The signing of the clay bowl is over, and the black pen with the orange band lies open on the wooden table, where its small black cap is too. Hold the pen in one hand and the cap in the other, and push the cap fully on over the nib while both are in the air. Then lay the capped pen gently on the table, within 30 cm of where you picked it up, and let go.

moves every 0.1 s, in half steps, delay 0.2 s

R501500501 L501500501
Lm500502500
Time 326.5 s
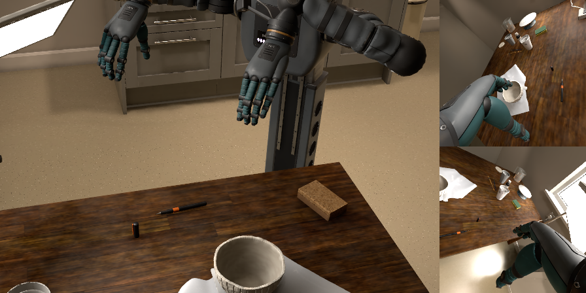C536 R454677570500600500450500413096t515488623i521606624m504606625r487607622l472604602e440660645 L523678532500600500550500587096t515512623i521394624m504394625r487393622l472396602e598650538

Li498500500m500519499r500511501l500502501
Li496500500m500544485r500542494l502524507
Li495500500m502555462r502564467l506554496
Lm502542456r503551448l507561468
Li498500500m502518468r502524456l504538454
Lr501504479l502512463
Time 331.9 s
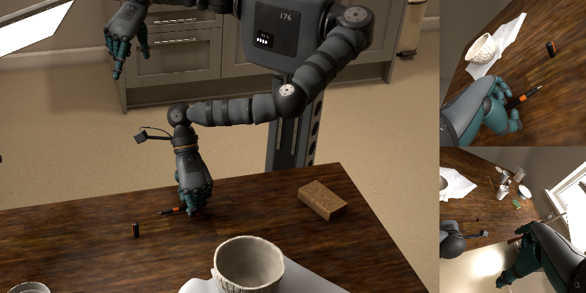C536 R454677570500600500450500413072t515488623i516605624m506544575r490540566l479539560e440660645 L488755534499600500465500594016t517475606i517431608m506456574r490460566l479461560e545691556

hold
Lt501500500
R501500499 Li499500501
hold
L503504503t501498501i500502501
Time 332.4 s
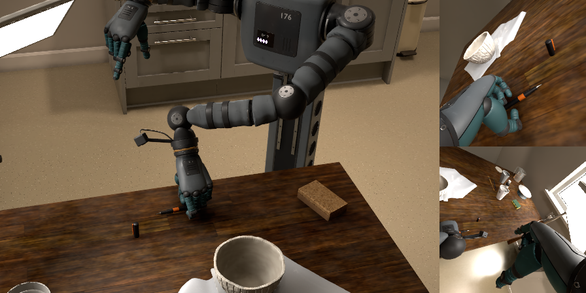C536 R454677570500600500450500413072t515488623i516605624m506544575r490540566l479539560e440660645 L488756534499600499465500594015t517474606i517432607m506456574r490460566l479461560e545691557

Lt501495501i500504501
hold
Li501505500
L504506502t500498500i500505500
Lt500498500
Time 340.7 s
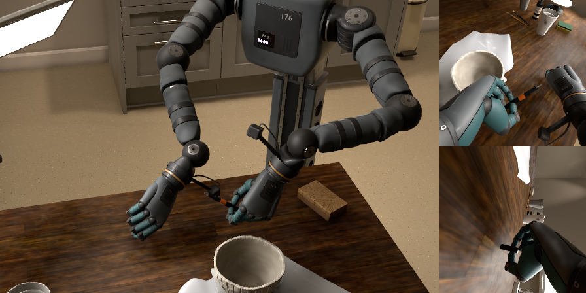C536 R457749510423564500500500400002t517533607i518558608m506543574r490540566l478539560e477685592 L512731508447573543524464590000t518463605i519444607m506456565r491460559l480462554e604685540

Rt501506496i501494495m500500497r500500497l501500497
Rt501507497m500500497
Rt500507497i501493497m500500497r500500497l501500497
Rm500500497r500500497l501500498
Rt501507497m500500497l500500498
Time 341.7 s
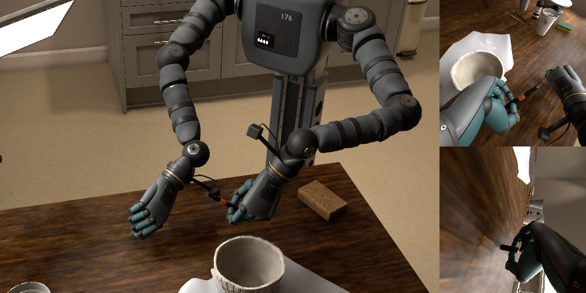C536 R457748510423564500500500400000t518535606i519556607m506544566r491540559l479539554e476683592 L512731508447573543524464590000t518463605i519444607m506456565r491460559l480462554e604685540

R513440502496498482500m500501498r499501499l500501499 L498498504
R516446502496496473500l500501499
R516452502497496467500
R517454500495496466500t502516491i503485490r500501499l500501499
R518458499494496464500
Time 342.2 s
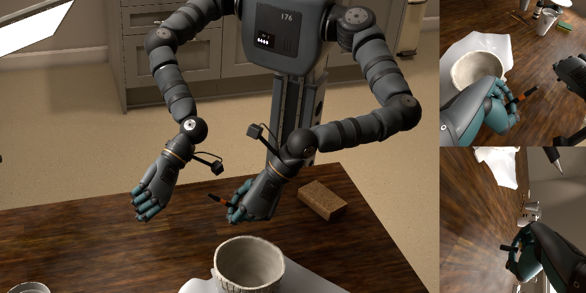C536 R461734510436576497502498400000t517535606i519555608m506545563r490541557l478541552e467673596 L512731508447573543524464590000t518463605i519444607m506456565r491460559l480462554e604685540

R518458499494496464500
R523460501495494466500
R523462501495494466500
R525466501495496466500
R527468499495496466500
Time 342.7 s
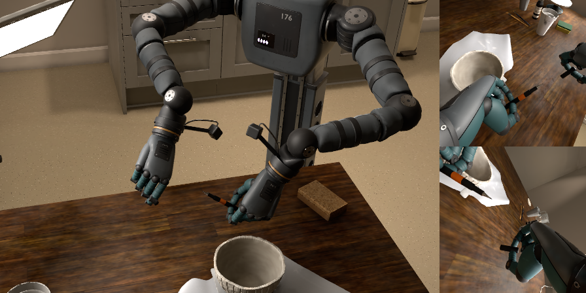C536 R468723508464593490505491401000t517535606i519555608m506545563r490542556l478542551e460668601 L512730508447573543524464590000t518463605i519444607m506456565r491460559l480462554e604685540

R530470499495494466500
R531474501495494466500
R535478499495496469500
R541484500495498474500
R542494501498498483500
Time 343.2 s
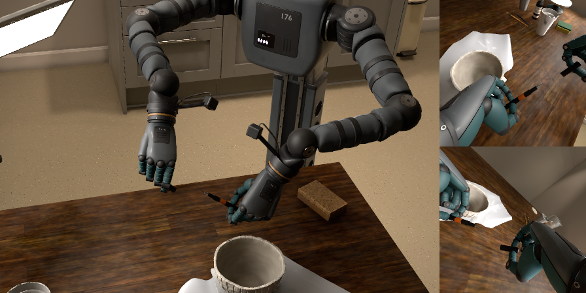C536 R477715507496599485506485401000t517535606i519555608m506545563r490542556l478542551e458669603 L512730508447573543524464590000t518463605i519444607m506456565r491460559l480462554e604685540

R538502502500498492500
R525506503
hold
hold
hold
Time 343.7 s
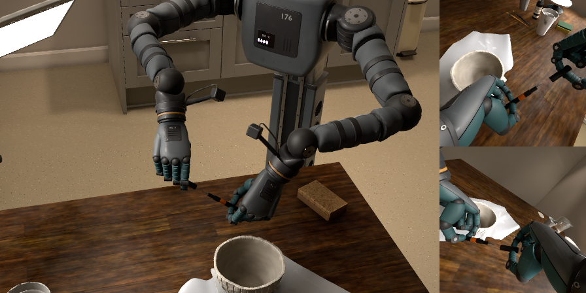C536 R487715507507598483506483402000t517535606i519555608m506545563r490542556l478542551e459670602 L512731508447573543524464590000t518463605i519444607m506456565r491460559l480462554e604685540

Rm499498504r500501499l501498502
hold
hold
Rm500498503l502498502
Rm500498503
Rm500498503
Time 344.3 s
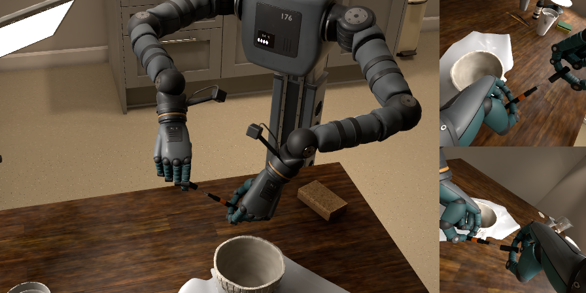C536 R487715507507598483506483402000t517535606i519555608m505542567r490543556l479540553e459670602 L512730508447573543524464590000t518463605i519444607m506456565r491460559l480462554e604685540

hold
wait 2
R507504502496506496500
R516508502493510490500
R517510503
R514508503
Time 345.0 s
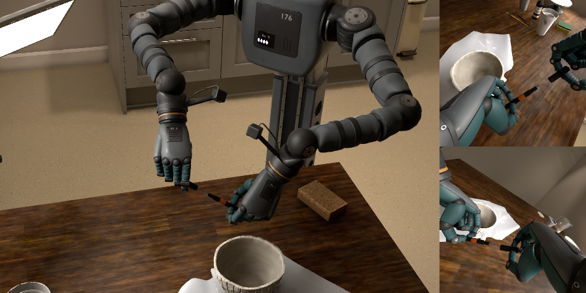C536 R488716506509598481503481402000t517535606i519555608m505540570r490543556l480538554e459671603 L512730508447573543524464590000t518463605i519444607m506456565r491460559l480462554e604685540

R514508503
R513506505
R510504504
R506504503
hold
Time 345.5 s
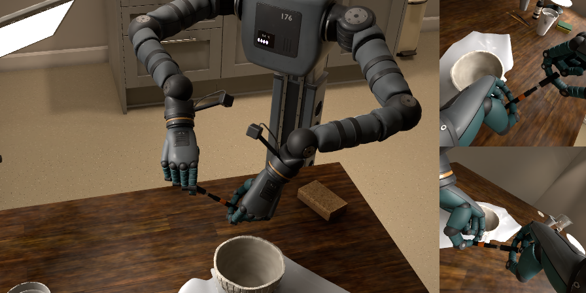C536 R492718506510597480501480402000t517535606i519555608m505540570r490543556l480538554e459672602 L512731508447573543524464590000t518463605i519444607m506456565r491460559l480462554e604685540

hold
hold
R501498504
R503500506499500499500
R504502504
R506502503
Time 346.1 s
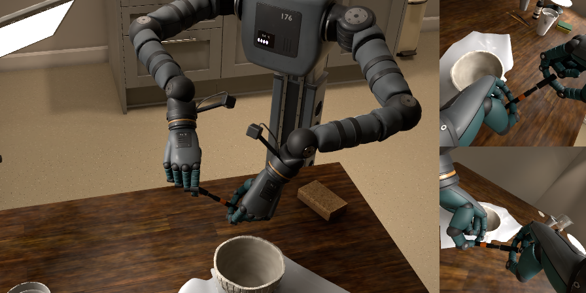C536 R492719506511597480501480402000t517535606i519555608m505540570r490543556l480538554e459673602 L512730508447573543524464590000t518463605i519444607m506456565r491460559l480462554e604685540

R507502504 L497498503
R507502504 L494496503
R506502503 L494494503
R506504503 L494494503
R507504504 L494494503501498499500
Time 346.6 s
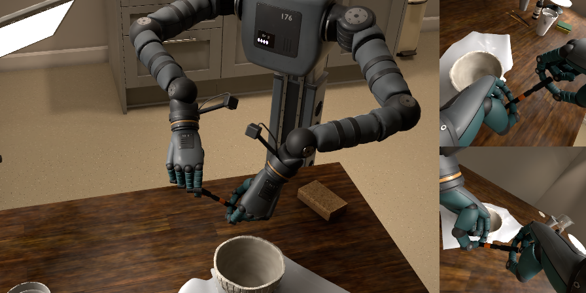C536 R494719506511597480501480402000t517535606i519555608m505540570r490543556l480538554e460673601 L511730508447573543524464590000t518463605i519444607m506456565r491460559l480462554e603685540

R507502504 L494494503503496497500
R507504504499502499500 L493494504503494497500
R510506504 L490492504503494497500
R511506506499502499500 L489490505503494497500
R513506505499502499500 L487490504503496497500
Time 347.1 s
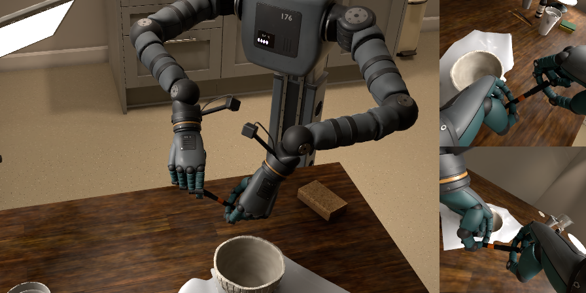C536 R495720506511597479499479402000t516535605i519555608m505540570r490543556l480538554e460674601 L510730508448573543519461590000t517463605i519444607m506456565r491460559l480462554e602684540

R514508506 L487488504501496499500
R517508506499500499500 L487486504501496501500
L486488505501498501500
Rm500498503l499499501
Rm501498503
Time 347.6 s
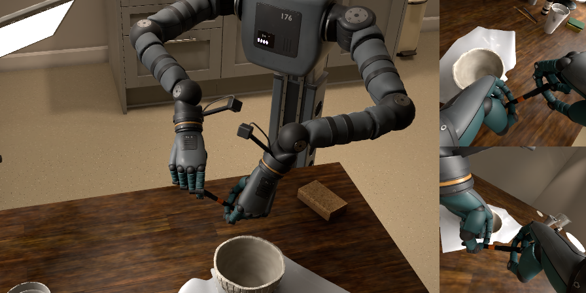C536 R495720506511597477497477403000t514536605i519555608m505540570r490543556l480538554e460675602 L509730508448574543514458589000t515462604i519444607m506456565r491460559l480462554e600684539

Rm501498503 L489486505
Rm501499504
R515510505m500499505 L487486504
R515510505500500500500m499500505 L484486504499500501500
R517510506 L483484505500498500500
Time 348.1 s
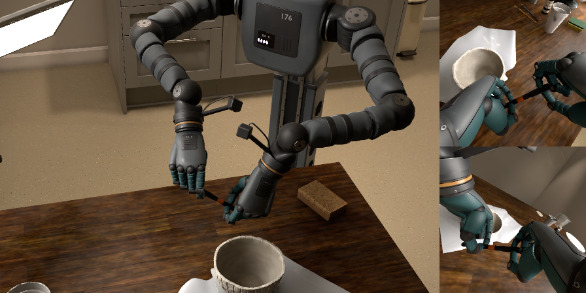C536 R495720506511597477497477403000t514536605i519555608m506537571r490543555l478537554e460675602 L510730508448574543513457589000t515462604i519444607m506456565r491460559l480462554e600684539

R517510506
R517510506
hold
hold
hold
R517510506500500500500 L486484505501500501500
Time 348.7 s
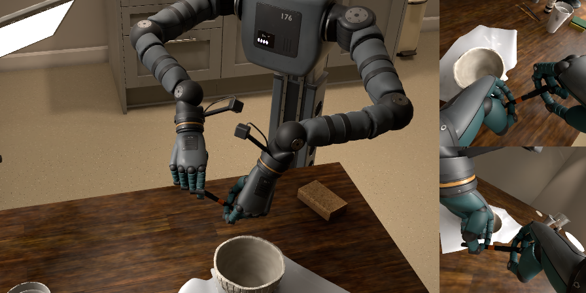C536 R496720506511597477496477403000t514536606i519555608m505537572r490543555l478537554e460675602 L509729508448574543511456589000t514462604i519444608m506456565r491460559l480462554e599683539

R518510505499500501500 L483484505501498501500
R520510506 L483484505500498500500
R520512506 L483484505
hold
R517510506
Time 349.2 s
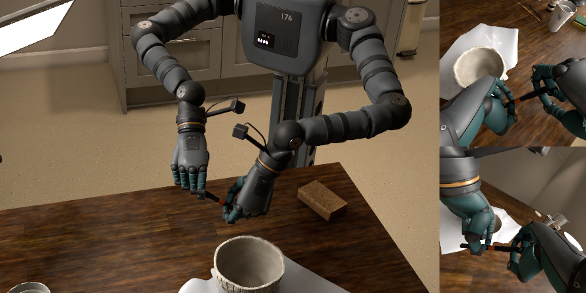C536 R496721506510596476495476403000t514536606i519555608m505537572r490543555l478537554e460675601 L509729508449574543509455589000t514462604i519444608m506456565r491460559l480462554e598683539

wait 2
R517510506
L484484504
R520510506 L483482505500500503500
R520510506500500500500 L483482505
R520512506 L484484504499498501500
R520512506 L484484504500498500500
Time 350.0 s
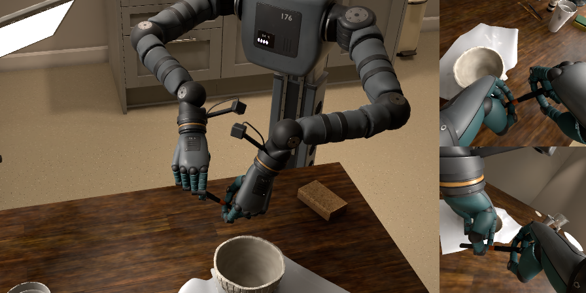C536 R497721506509596475495476403000t514536606i519555608m505537572r490543555l478537554e461676601 L508729508448574543508454589000t514462604i519444608m506456565r491460559l480462554e597683538

hold
hold
hold
R514506506 L489488505497504506500
R510504504503496500500 L490488504494508508500
R504502504503494500500 L496492504491512508500
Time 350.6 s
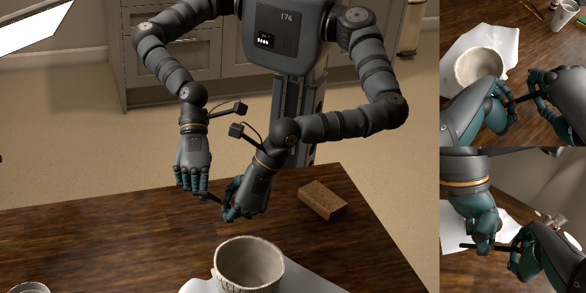C536 R497721506509596475494476403000t514536606i519555608m505537572r490543555l478537554e461676601 L508728508449574543506454588000t514462604i519444608m506456565r491460559l480462554e597683538

R500498506503494500500 L500496503491512508500
R491494505503496500500 L503498503
R484490504501498501500m501498503 L508502503
R476484504 L515510505e508496500
R472480502m501497501 L518512505497502497500
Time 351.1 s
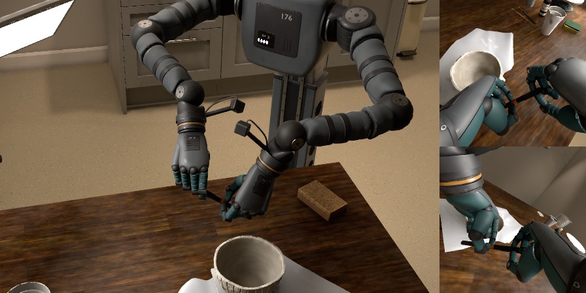C536 R496720507510597478498478402000t516535606i519555608m505537575r490543555l478537554e460674601 L508728508447573543516459590000t516463605i519444608m506456565r491460559l480462554e600684539

R470470504m500497502 L520510509492500488500
R473460506 L518510516485498481500
R477458508m499499504 L509512521481498477500
R483462508 L501520527479498473500
R487474507 L494524528479498473500
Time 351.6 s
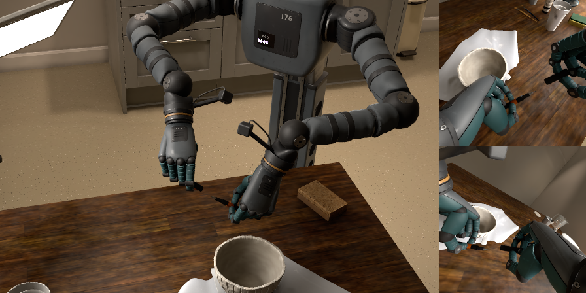C536 R488713507510597478498478402000t517535606i519555608m506533577r490543555l478537554e457669604 L513732510455581536511465593000t516463605i519444608m506456565r491460559l480462554e602682539

R491482505 L492524527478500474500
R496490504 L489522527478500474500
L487522527478498474500
L488526525478498474500
L487528524479498473500
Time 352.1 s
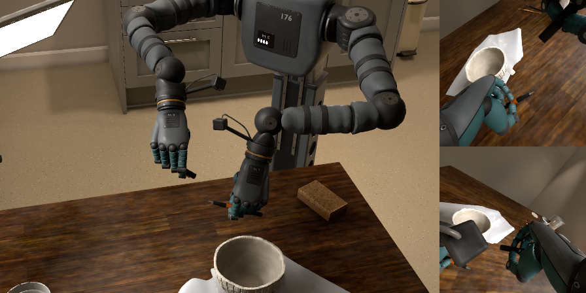C536 R486708508510597478498478402000t517535606i519555608m505532578r490543555l478537554e456667605 L512739516477596518503482598000t516463605i519444608m506456565r491460559l480462554e590683538

L485532525482498476500
L487536527485498481500e443512510
L490542524490500490500
L490542518
L494538514
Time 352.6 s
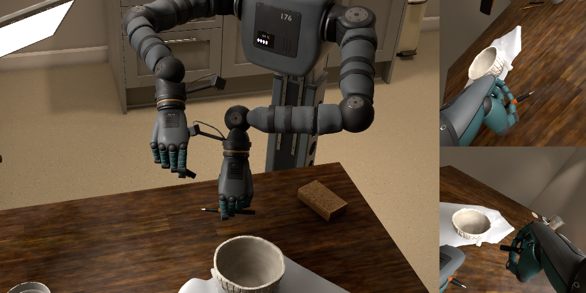C536 R486708508510597478498478402000t517535606i519555608m505532578r490543555l478537554e456667605 L509748522498600501500499600000t516463605i519444608m506456565r491460559l480462554e576687540

L498526507
L500512503
hold
hold
hold
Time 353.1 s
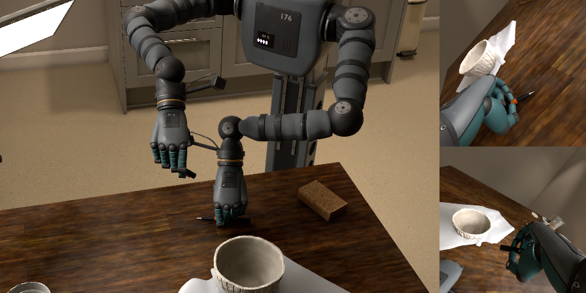C536 R486708508510597478498478402000t517535606i519555608m505532578r490543555l478537554e456667605 L508755524499600500500500600000t516463605i519444607m506456565r491460559l480462554e574690541

hold
hold
R503500503 L503498500
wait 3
Lt501494497i501507496l500501500
Lt499500500i500501500l500500501
Lt500501500i500499500l500499500
Lt501502500i500498500l500499500
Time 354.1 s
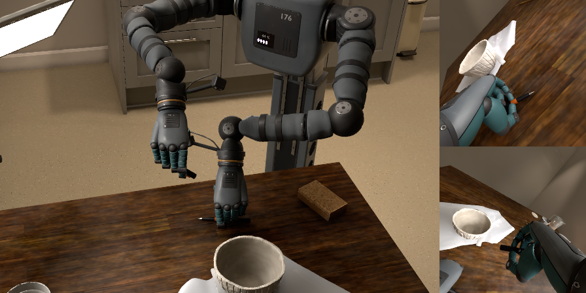C536 R486708508510597478498478402000t517535606i519555608m505532578r490543555l478537554e456667605 L508755524498600500500500600000t516463605i519444608m506456565r491460559l479462554e574690541

Lt501502500i500498500
Lt500503501i499498499
Lt500508502i499491500m500500503r500500502l500500502
Lm500500506
Lm500500506r500499505
